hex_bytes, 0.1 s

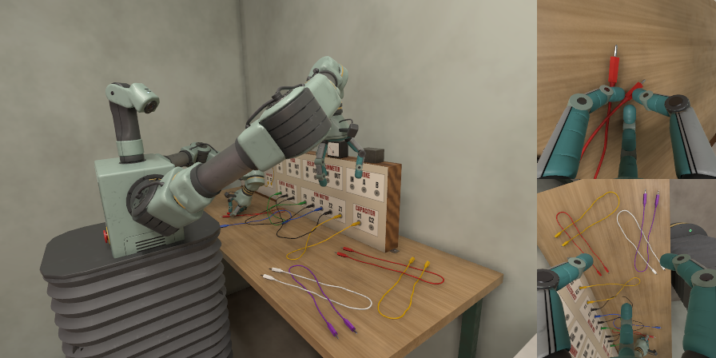R 157 180 735, 6 100 -1, -98 6 18, 95, tips 0 -56 147, 48 28 146, -48 28 146. L -202 496 1375, -53 78 33, -67 -63 41, 15, tips 0 17 146, 15 -3 145, -14 -3 145. Base. Camera 1330, -1 24 97, 100 6 0

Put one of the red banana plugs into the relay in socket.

7F880180080080080053A8008008008008008008008008007FB7FF805800800800F9F800800800800800800800800800800800800
